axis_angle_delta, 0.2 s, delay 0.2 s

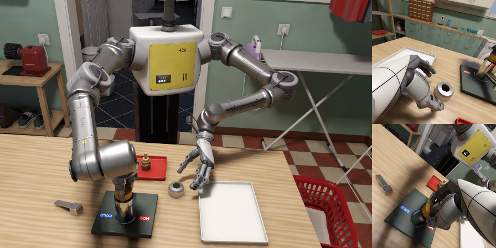R 671 -346 135, 0 0 -100, -94 35 0, 42, tips 14 22 134, 26 81 136, 7 80 136, -11 47 60. L 598 -111 56, 13 -69 -71, -98 -18 0, 79, tips 11 -4 134, 25 -98 136, 7 -99 135, -11 -44 72. Base. Camera 1333 -454 773, -78 35 -52, 37 93 6

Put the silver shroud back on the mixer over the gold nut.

right position: 0.0 -0.1 0.0; rotation: 0.01 0.01 1.00 7.9; gripper: 4.6; thumb: 0.0 -0.2 0.0; index: 0.0 0.2 0.0; middle: 0.0 0.2 0.0; ring: 0.0 0.0 0.0
left position: 0.0 0.0 0.0; gripper: 7.9; thumb: 0.0 0.0 0.0; index: 0.0 0.0 0.0; middle: 0.1 0.0 0.0; ring: 0.0 0.0 0.0
base: 0.0 0.0 0.0
